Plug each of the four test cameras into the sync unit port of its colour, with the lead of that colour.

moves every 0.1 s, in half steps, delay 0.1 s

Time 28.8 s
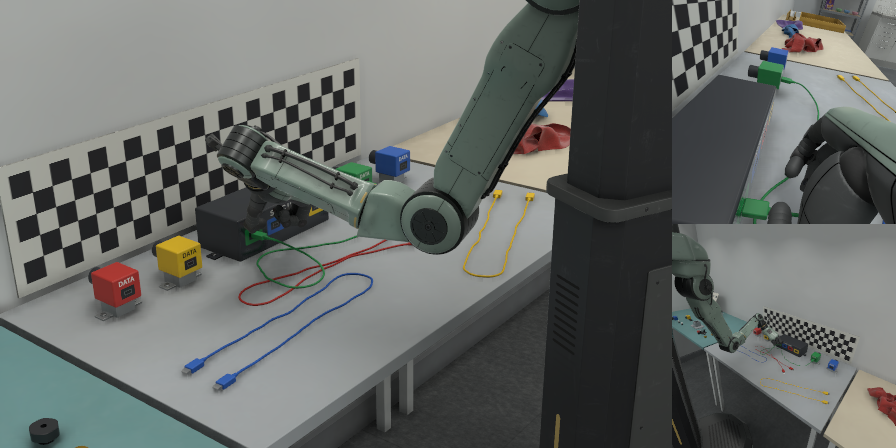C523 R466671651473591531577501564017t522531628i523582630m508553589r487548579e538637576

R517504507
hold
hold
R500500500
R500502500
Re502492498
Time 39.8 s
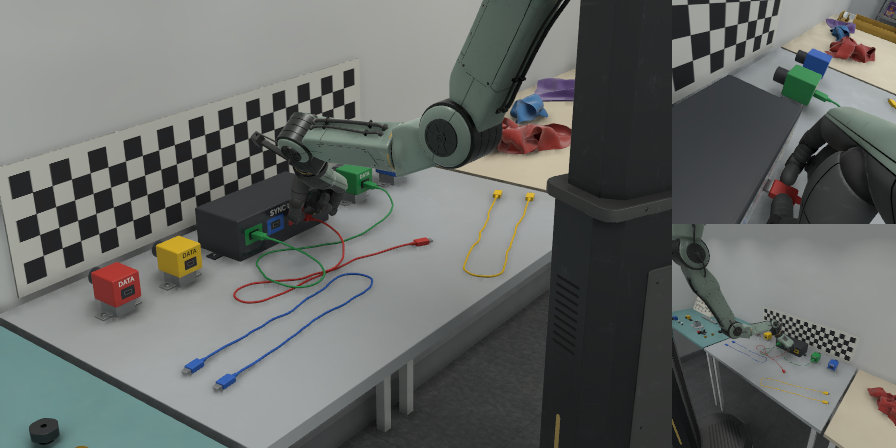C523 R479679676472595515557504582004t523539628i525570631m508554576r486552567e545606586

R494500501500512500500r500500499
R493498503500510500500m500500499
R491498505500508500500
R489500506500506500500
R487500506500504500500
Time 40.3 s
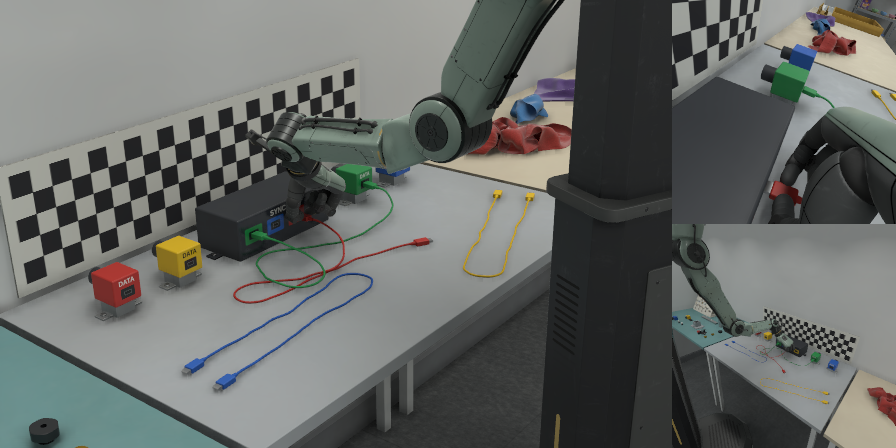C523 R479679676474595518566504575004t521540629i524570632m508554576r486552567e541604588

R487500508500504500500
R484500510500504500500
R482498509
R480498511500502500500
R482500511
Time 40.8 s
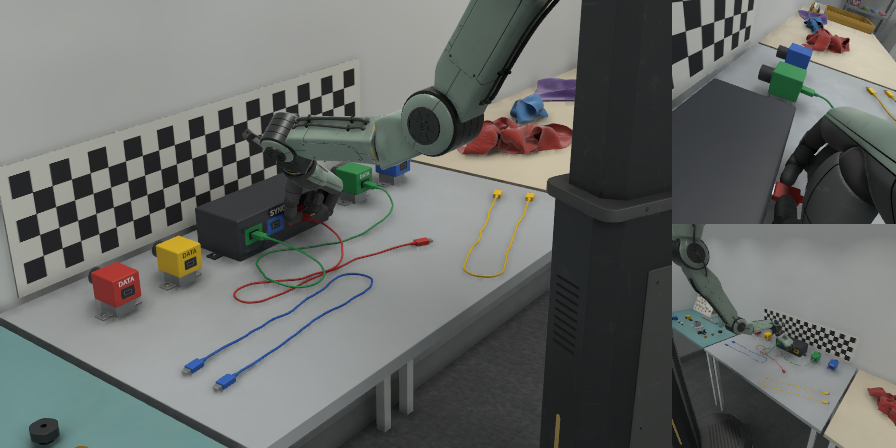C523 R478679677475595519569504573003t519540628i524570632m508554575r486552567e538603590

Rt509526485
R487498506500500502500
hold
hold
R489500504t506514494i503485492
R491500503t500501500i500499500
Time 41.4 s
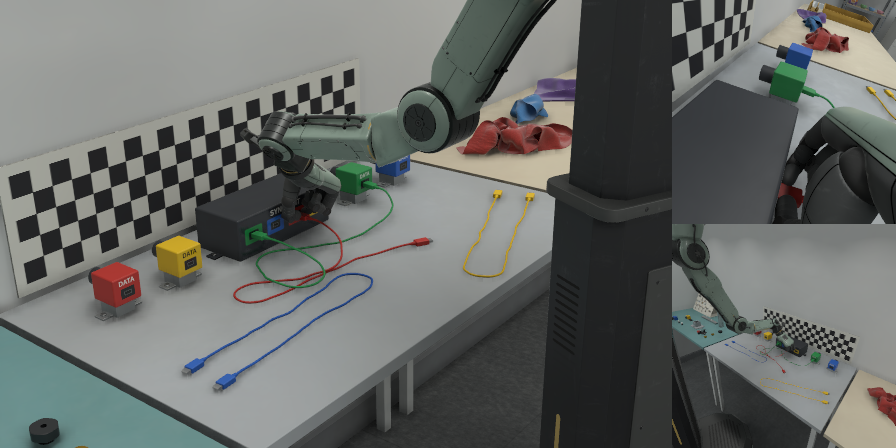C523 R477679678475595519570504572003t519540628i524570632m508554575r486552567e537602591

R491498503500500500500t499499500i499500500
R494500501i499501500
R498502498t501498500i500501499
hold
R502500498t501494500i500505499m500500501r500500501
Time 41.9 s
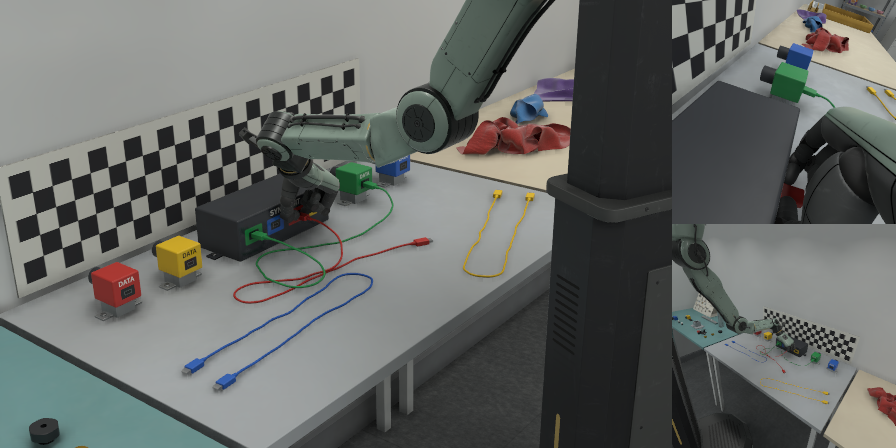C523 R476679678474595519570504572005t518539628i524572632m508554575r486552567e537602590

Rt502492502i499510499m500499506r500498506
Rt502490502i498512499m500499507r500497508
R500500498t502490501i498510499m500500507r500497508
R505494495i499505500m500500507r500499506
R509484493t502496499i500501500m500499506r500500504
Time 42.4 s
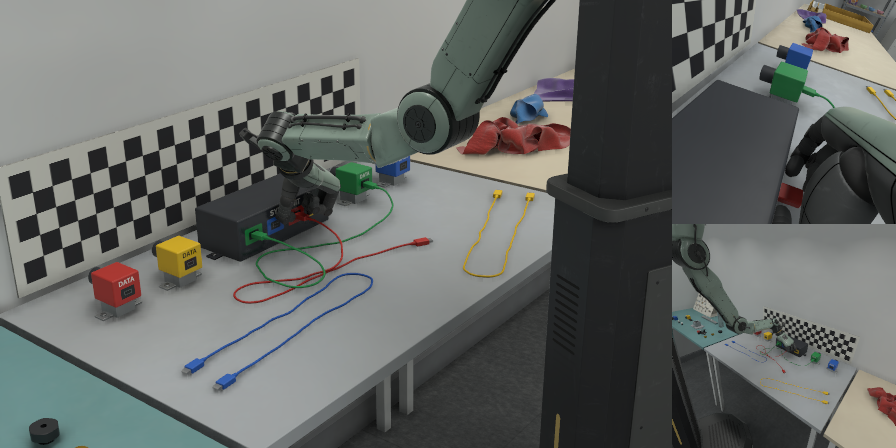C523 R476679678475595519570504572023t521527630i522585630m508553583r486548575e538602590

R518468487503500496500t501500499m500499504
R532458479507506495500t500502499r500500501
R560466467507528497500m500500501r500500501
R589482461504550501500t500501500
R603498461506566503500
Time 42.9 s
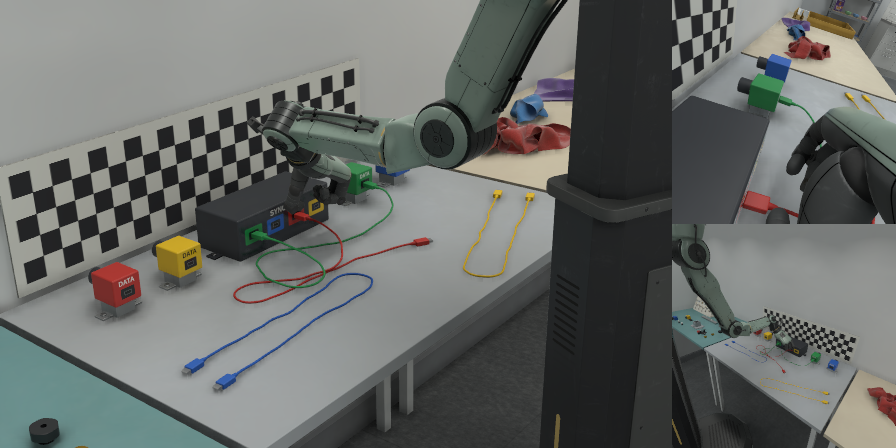C523 R485671673479595525576500565025t522526629i522586630m508552589r486548579e544607584

R605510462506576503500
R605520464506580501500
R603526463506580499500
R603528463507576497500
R600528467505568497500
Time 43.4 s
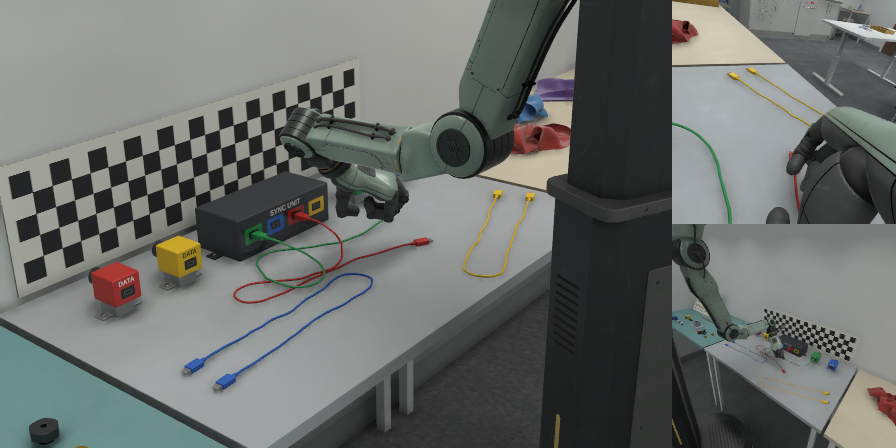C523 R514673663498592539600501502024t522526629i522586630m508552589r486548580e549609581

R579522474502550498500
R551514482500530498500
R526508492500514498500
hold
hold
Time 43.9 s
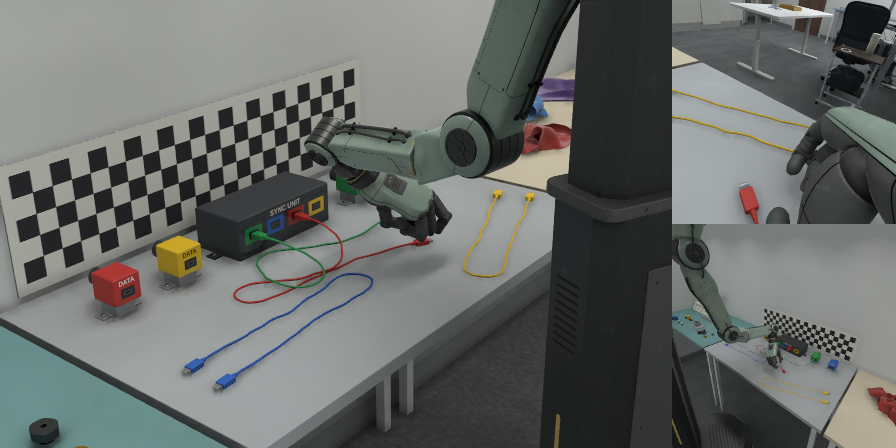C523 R533678657515591539593501463024t522526629i522586630m508552589r486548580e553609582

R500500500
R502500502
R504508511
R507516519
R510524526500502500500
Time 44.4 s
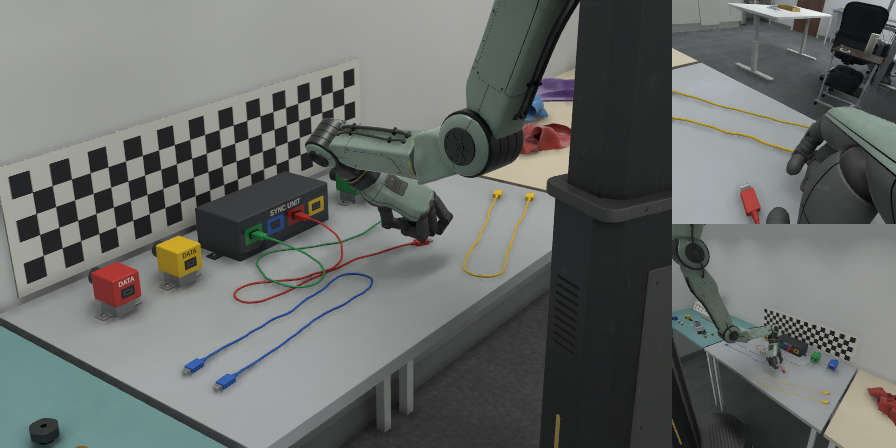C523 R533679658515591539593500463024t522526629i522586630m508552589r486548580e553609583

R511530530
R512534528
R509534522500500500500
R506526515
R503516509
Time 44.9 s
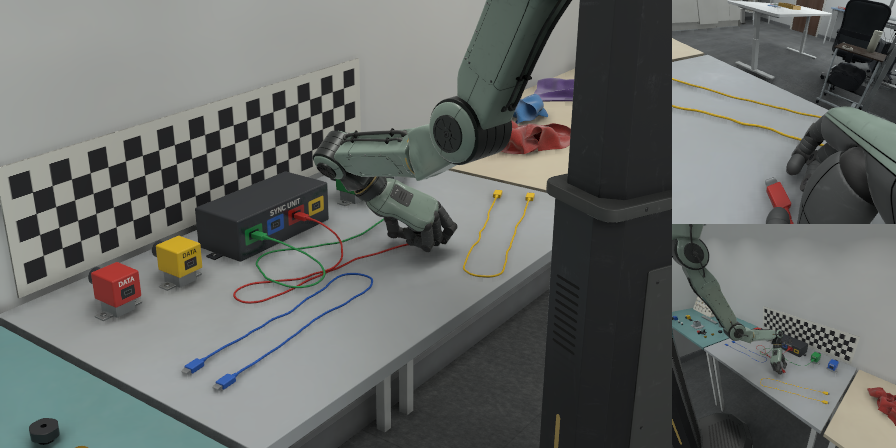C523 R536688665516591539592500462024t522526629i522586630m508552589r486548580e549606590

R502508502
hold
hold
R498504500t500503500i500497500
Rt500505500i500496500
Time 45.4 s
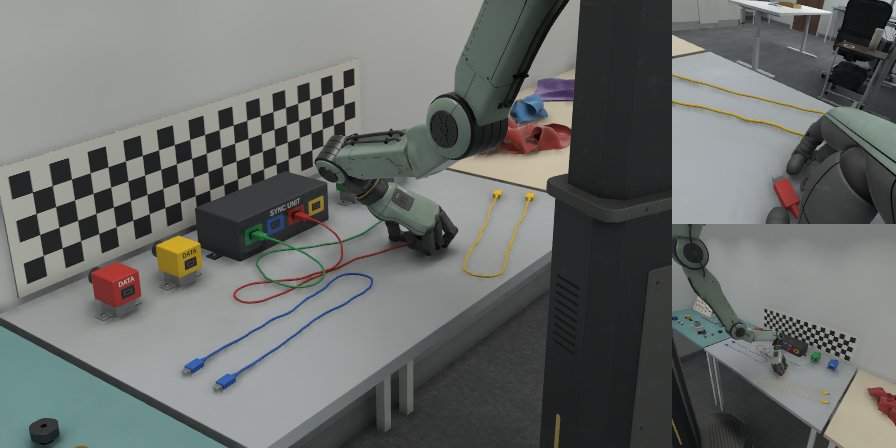C523 R537689666516591539592500462024t522526628i523586630m508552589r486548580e548605592

hold
Ri500496501
Rt499502501i500496501
Rt499502501i500496501
Rt499503500i500495500
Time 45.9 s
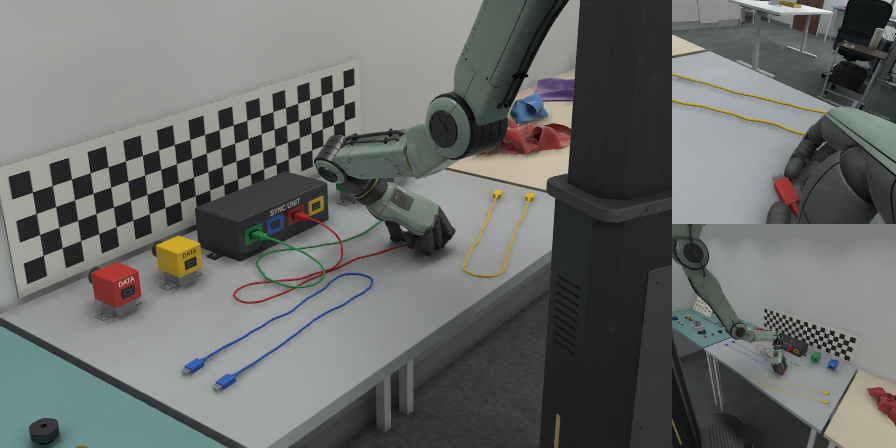C523 R536689666516591539592500462016t523531629i523579630m508552589r486548580e548605592

Rt499504500i500495500
Rt499504500i500495500
Rt499504500i500495500
Ri500495500
Rt499499500i500499500
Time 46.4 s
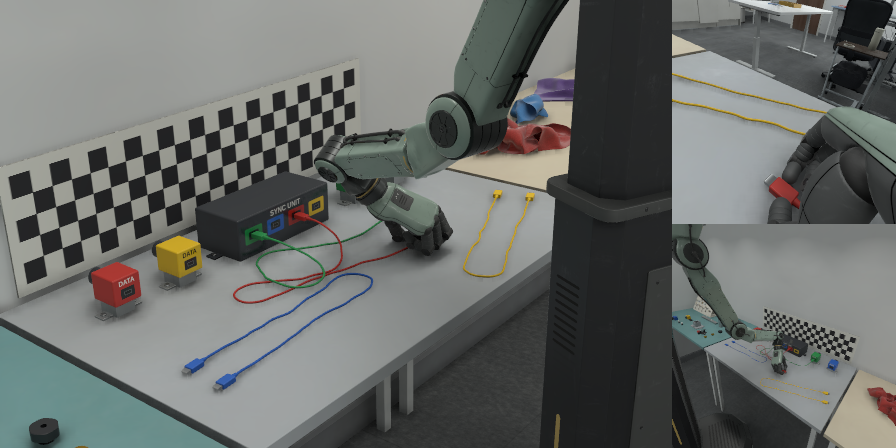C523 R536689666516591539592500462008t523536628i524572631m508552589r486548580e548605592

Rt500504498i501496497m500500498r500500498
R500500498t501510496i502491495m500500496r500500496
R497478495t501513495i502488494
R489452490500496500500t501507498i501493497m500500496r500500496
R464444470500484500500i501493497m500500496r500500497
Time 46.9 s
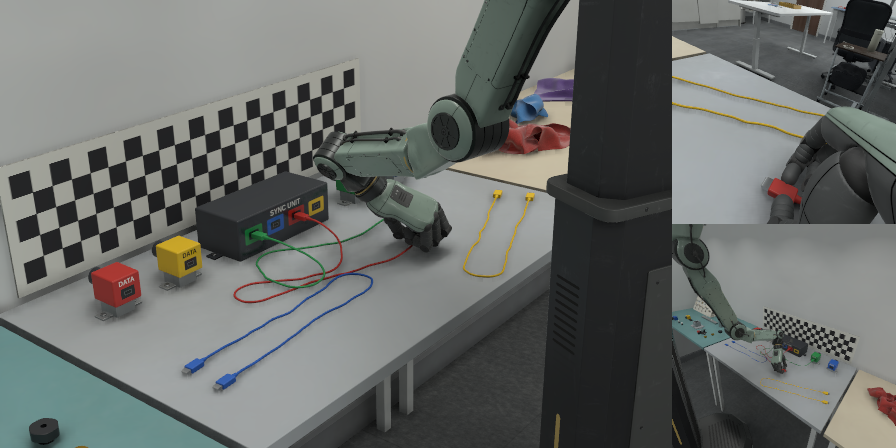C523 R536686665516591539592500462004t523538627i524570630m508552585r486548576e549606591

R437446450500472498500t501509497i502491496m500500496r500500497
R422452439500464498500t501510496i502490495m500500496r500501497
R417456436500460500500t501511495i502489494m500500496r500501497
R417460436500456500500t502513494i502487493m500500496r500501497
R419460437500454500500m500501497r500501497
